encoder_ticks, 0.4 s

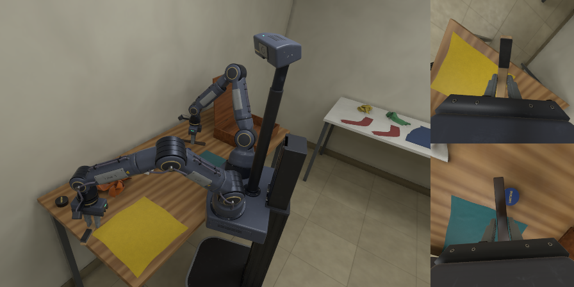R joints 5 22 -12 116 -23 39 -6, 387 -310 121, 0 0 -100, 14 -99 0, 27. L joints 24 37 1 71 -21 65 -95, 520 452 167, 0 0 -100, 98 20 0, 21. Torso joints 592. Base. Camera -11 982 1006, 16 -82 -55, -96 -26 11
2105,2296,1914,3367,1782,2495,1978,27,2322,2465,2056,2855,1812,2792,972,21,592,0,0,2048

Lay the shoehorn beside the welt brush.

2109,2274,1948,3438,1730,2464,1850,24,2322,2465,2056,2855,1812,2792,972,18,592,0,0,2048
